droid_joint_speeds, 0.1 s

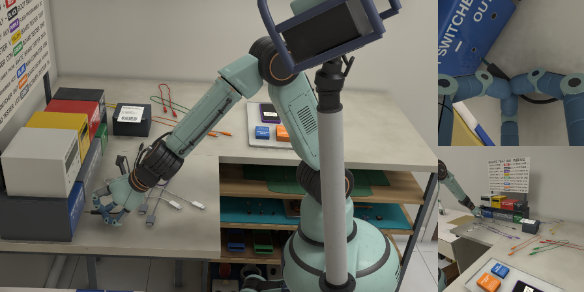R joints -37 12 114 -76 26 -102, 491 268 879, 64 7 -77, -71 -34 -62, 1, tips 0 -8 130, 9 2 133, -8 2 133. Torso joints 114. Base. Camera -55 1137 1683, 24 -83 -51, -95 -31 6

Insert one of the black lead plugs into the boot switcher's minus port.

[0.02, 0.05, -0.12, 0.15, 0.03, -0.15, 1.00, 0.000, 0.000, 0.000, -0.012, -0.010, -0.010, 0.000, 0.000, 0.000, 0.000, 0.000, 0.000, 0.00]
